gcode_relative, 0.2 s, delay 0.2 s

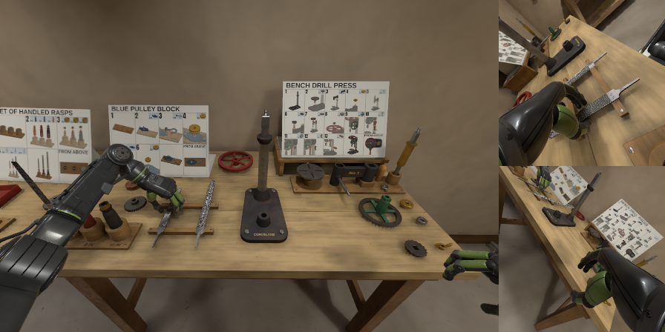R 270 -420 117, 22 12 -97, 84 48 25, 48, tips 15 16 124, 24 78 125, 6 79 125, -10 41 65, -21 39 60. L 563 262 27, 0 0 -100, 3 100 0, 32, tips 15 -24 124, 24 -71 125, 7 -72 125, -10 -40 66, -21 -39 59. Base. Camera 109 -2 516, 82 -1 -57, -2 -100 0

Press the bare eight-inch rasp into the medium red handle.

T1 G91 G1 X0.0 Y0.0 Z0.0 A0.0 B0.0 C0.0 S47.9
T2 G91 G1 X0.0 Y-0.1 Z-3.3 A0.0 B0.0 C0.0 S36.6
